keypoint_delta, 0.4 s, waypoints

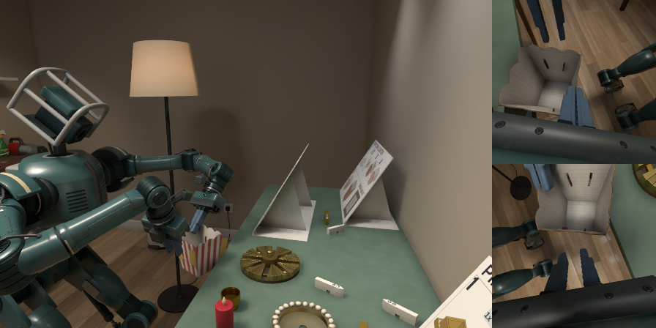R -201 412 788, 8 91 40, 91 9 -40, 20. L -168 410 910, -41 71 -57, -74 11 67, 1. Base. Camera 1291, 0 22 98, 100 1 0

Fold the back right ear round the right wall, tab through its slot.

R462474511544491515540484507 L500500500504500496498501503
